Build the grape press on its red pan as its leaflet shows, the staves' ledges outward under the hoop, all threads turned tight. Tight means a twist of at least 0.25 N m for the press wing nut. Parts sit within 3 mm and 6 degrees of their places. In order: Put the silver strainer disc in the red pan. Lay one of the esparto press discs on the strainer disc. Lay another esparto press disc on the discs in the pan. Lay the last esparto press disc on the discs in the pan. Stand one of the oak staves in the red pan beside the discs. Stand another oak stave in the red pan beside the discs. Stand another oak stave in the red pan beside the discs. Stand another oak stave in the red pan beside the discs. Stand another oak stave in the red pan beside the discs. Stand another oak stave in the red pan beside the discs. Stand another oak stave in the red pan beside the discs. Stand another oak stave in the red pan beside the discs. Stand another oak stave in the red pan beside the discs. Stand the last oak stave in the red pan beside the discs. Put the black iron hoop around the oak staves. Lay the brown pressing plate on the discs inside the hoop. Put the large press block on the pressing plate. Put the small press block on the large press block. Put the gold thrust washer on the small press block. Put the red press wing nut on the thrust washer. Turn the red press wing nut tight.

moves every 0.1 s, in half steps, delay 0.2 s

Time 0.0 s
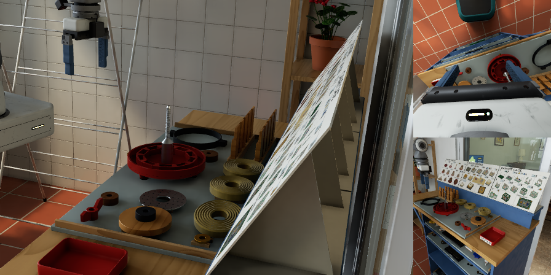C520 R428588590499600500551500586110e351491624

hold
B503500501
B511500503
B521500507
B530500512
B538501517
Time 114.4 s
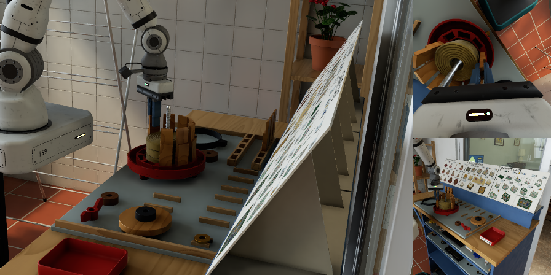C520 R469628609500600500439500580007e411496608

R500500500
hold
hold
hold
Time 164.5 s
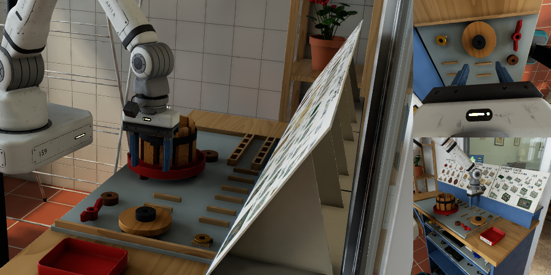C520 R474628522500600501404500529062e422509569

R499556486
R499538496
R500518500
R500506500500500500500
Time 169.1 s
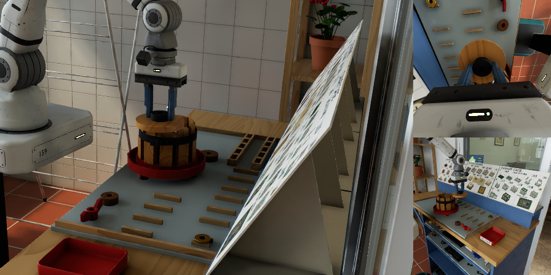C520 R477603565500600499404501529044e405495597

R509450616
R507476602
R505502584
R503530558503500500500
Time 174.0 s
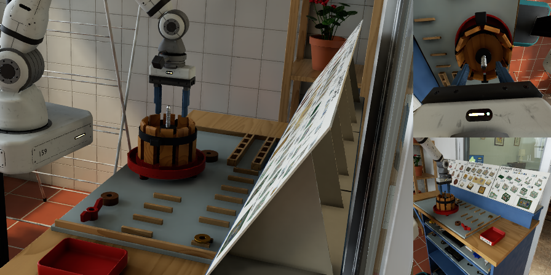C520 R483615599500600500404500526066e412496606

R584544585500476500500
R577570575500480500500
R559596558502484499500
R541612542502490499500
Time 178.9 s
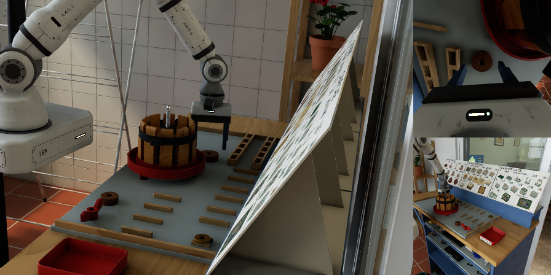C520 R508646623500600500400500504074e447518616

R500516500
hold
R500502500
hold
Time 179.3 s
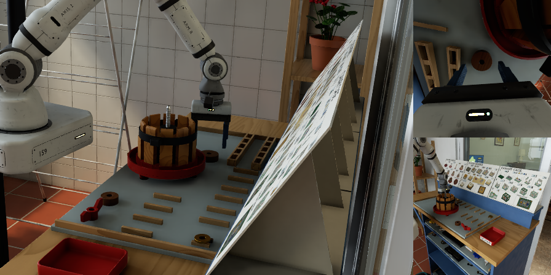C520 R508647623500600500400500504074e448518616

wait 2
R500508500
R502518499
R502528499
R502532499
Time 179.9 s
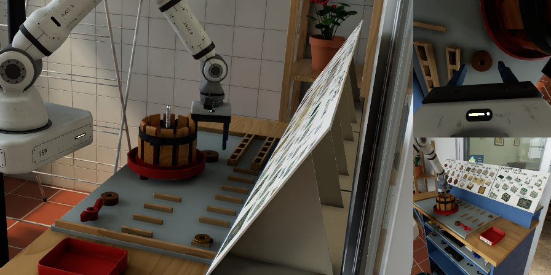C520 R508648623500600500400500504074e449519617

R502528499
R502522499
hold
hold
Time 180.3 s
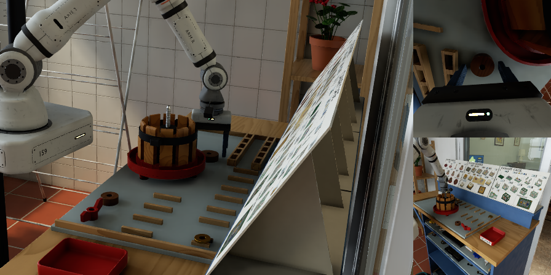C520 R509654623500600500400500504074e452523617

hold
R498500501500500500460
R500502500500500500460
R500500500500500500460
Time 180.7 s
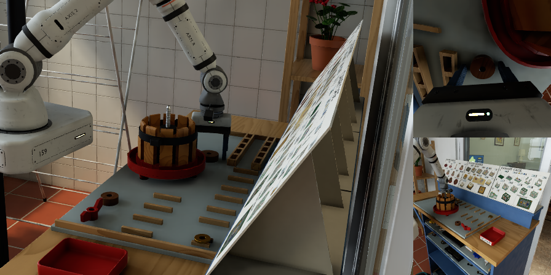C520 R509655623500600500400500504074e452523617

R500500500500500500460
R500500500500500500460
R500500500500500500460
R500500500500500500490
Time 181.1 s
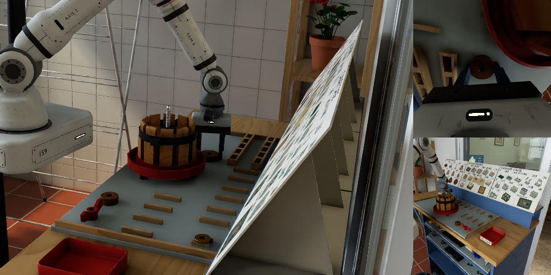C520 R509655623500600500400500504051e452523617

R500500500500500500490
R500500500500500500490
hold
hold
hold
hold
R500500500500500500524
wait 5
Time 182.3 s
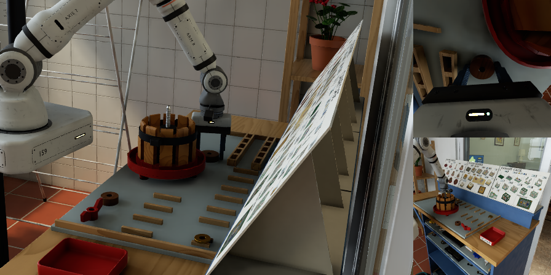C520 R509655623500600500400500504067e452523617

R498494501
R498482501
R500466500
R499450498
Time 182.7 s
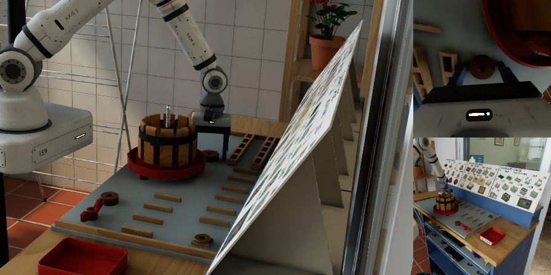C520 R509655623500600500400500504075e452522617

R499452498
R497466500
R500490500
R500512500
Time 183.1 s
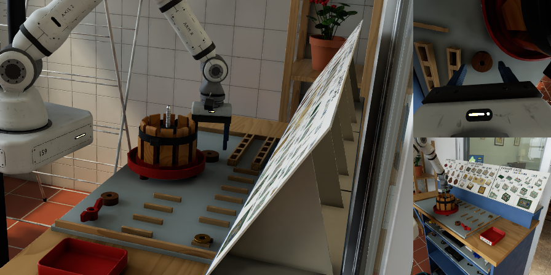C520 R509646623500600500400500504075e447517616

R500518500
hold
hold
hold
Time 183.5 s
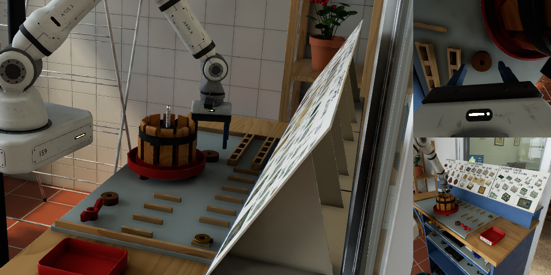C520 R509647623500600500400500504075e448518616

hold
hold
R501508502
R501518502
R503528500
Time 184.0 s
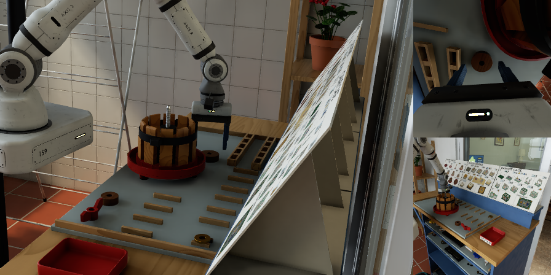C520 R509647623500600500400500504075e448519616

R503532500
R501528502
R500522500
R500512500
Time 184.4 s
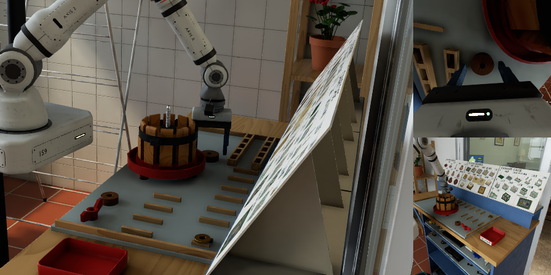C520 R509653623500600500400500504075e452522617

hold
hold
R500500500499498498460
R500500500500498500460
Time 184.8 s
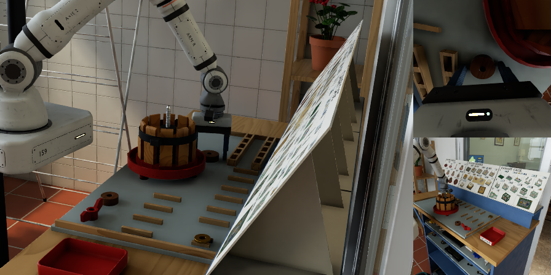C520 R509655623500600500400500504075e453523617

R500500500500500500460
R500500500500500500460
R498500501500500500460
R500500500500500500460
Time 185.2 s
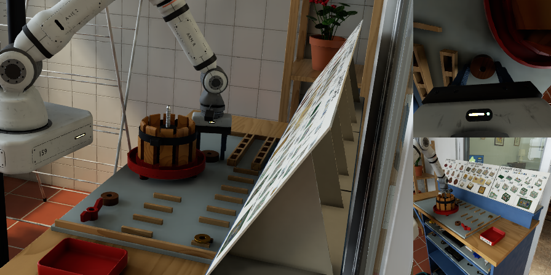C520 R509656623500600500400500503052e453523617

R500500500500500500490
R500500500500500500490
R500500500500500500490
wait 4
R500500500500500500523
hold
hold
hold
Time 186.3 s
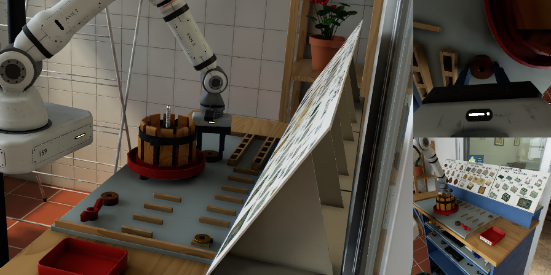C520 R509656623500600500400500503051e453523617

hold
hold
R500492500
R500482500
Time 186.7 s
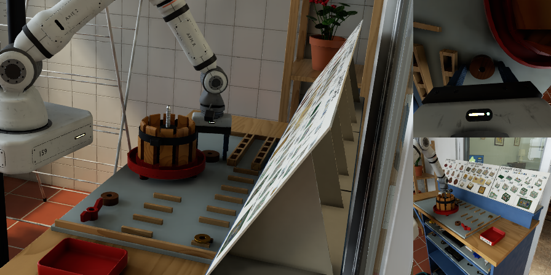C520 R509656623500600500400500503074e453523617

R497466500
R497450500
R499450498
R500466500
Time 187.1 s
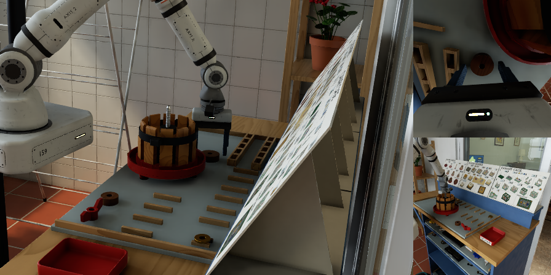C520 R509649623500600500400500503074e449520617

R500490500
R500510500
R500516500
R500510500
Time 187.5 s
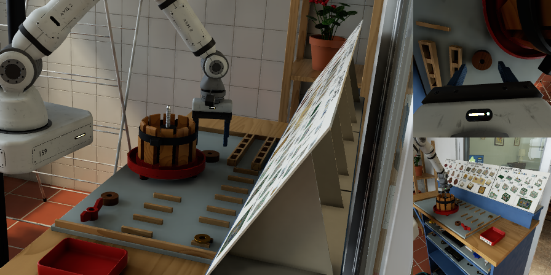C520 R509645623500600500400500503074e447517616

hold
hold
hold
hold
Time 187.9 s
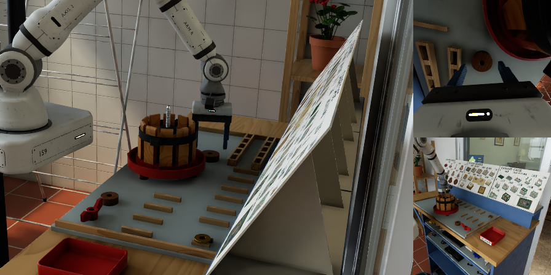C520 R509647623500600500400500503074e448519616

R500508500500502500500
R500518500
R501528502
R503532500
R500528500
R500522500
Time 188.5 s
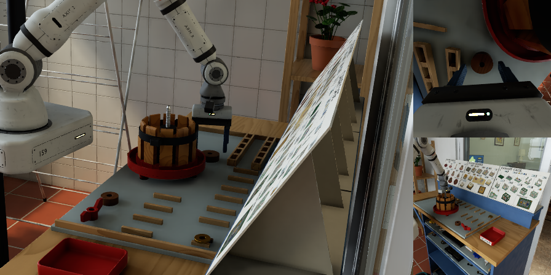C520 R509650623500600500400500504074e450520617

R500512500
R500504500
hold
R500500500502500499460
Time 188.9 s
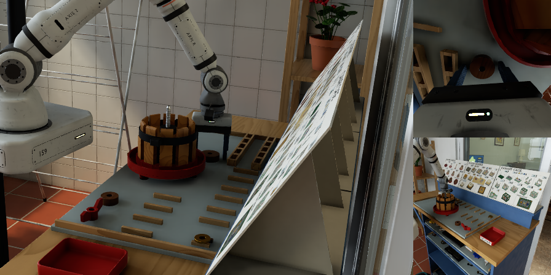C520 R509655623500600500400500504074e452523617

R500500500500500500460
R500500500500500500460
R500500500500500500460
R500500500500500500460
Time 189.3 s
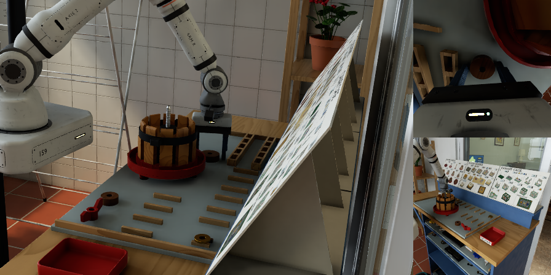C520 R509655623500600500400500504058e453523617

R500500500500500500460
R500500500500500500490
R500500500500500500490
R500500500500500500490
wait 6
R500500500500500500523
hold
hold
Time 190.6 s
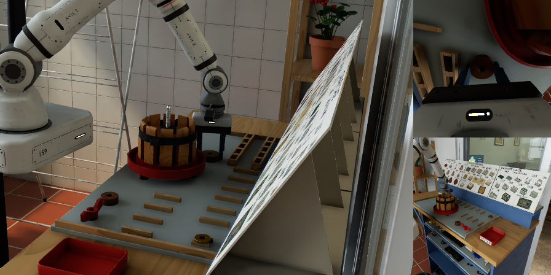C520 R509655623500600500400500504051e453523617

hold
hold
hold
R498492501
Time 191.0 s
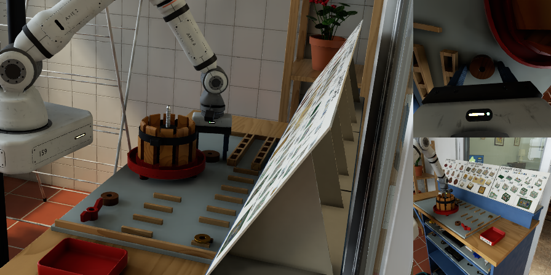C520 R509655623500600500400500504074e453523617

R498482501
R499466498
R499450498
R500450500
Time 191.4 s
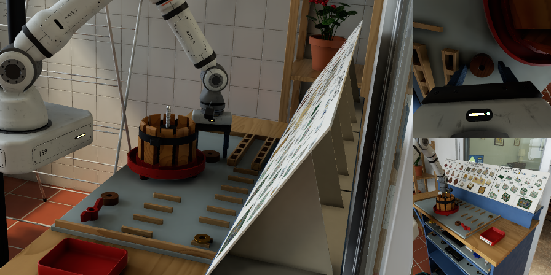C520 R509652623500600500400500503074e451521617

R498466501
R498492501
R500512500
R500516500
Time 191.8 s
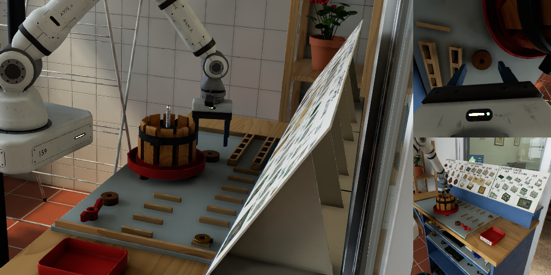C520 R509645623500600500400500504074e447518616

R500510500
hold
hold
hold
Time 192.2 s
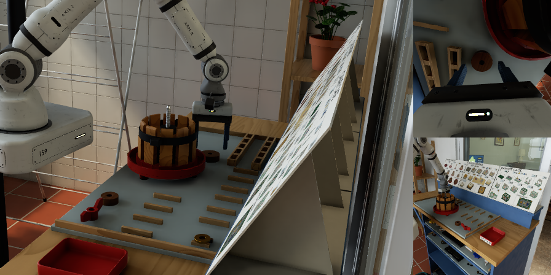C520 R509647623500600500400500503074e448519616

hold
R502508499
R503518500
R503528500
R502530499
R502526499
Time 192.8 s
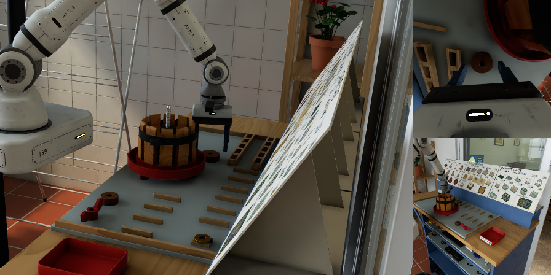C520 R510650623500600500400500503074e449520616

R502520499
R500512500
hold
hold
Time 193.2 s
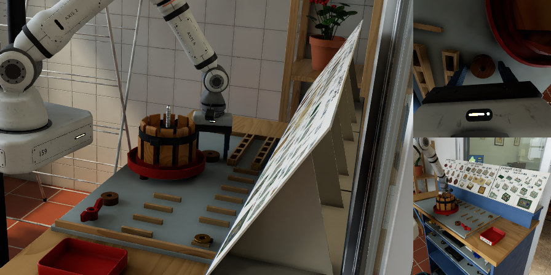C520 R510655623500600500400500503074e453523617

R500500500500500500460
R500500500500500500460
R500500500500500500460
R500500500500500500460
R500500500500500500460
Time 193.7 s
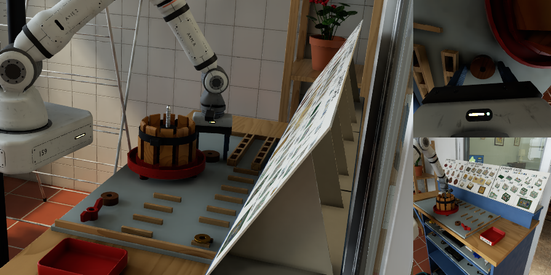C520 R510655623500600500400500504064e453523617

R500500500500500500460
R500500500500500500490
R500500500500500500490
R500500500500500500490
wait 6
R500490500
R500478500
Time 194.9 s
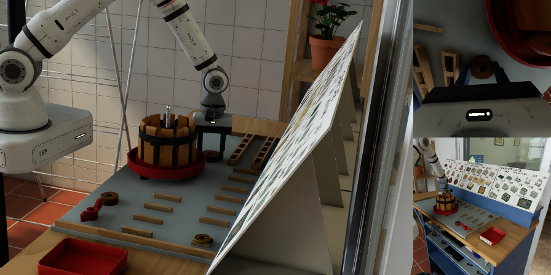C520 R510655623500600500400500503051e453523617

R496456498
R494434495
R487412490
R481396484
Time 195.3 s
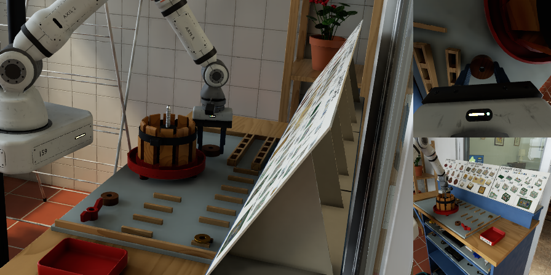C520 R509647623500600500400500503051e448518616

R471390474
R465390466
R456394458
R448398454
